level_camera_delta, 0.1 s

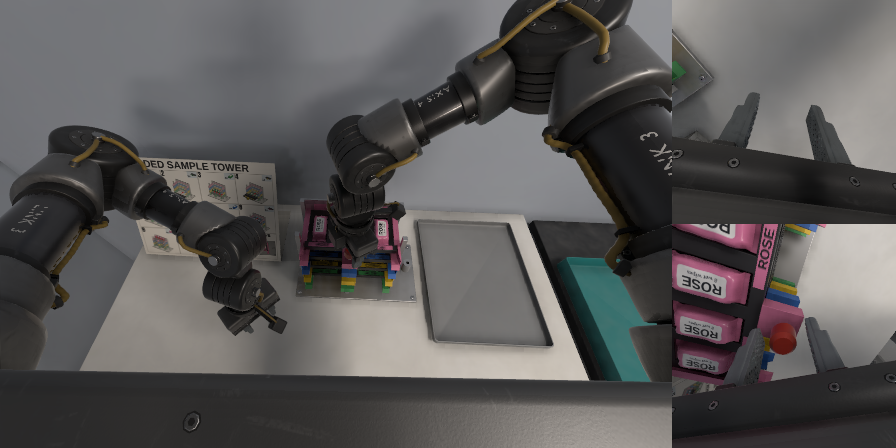R 33 547 292, 0 100 1, 45 0 -89, 44. L -176 660 181, 0 100 0, -74 0 -67, 51. Base. Head 1 56. Camera 773, 0 83 56, 100 0 0

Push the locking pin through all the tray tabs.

R500493500 L500500500
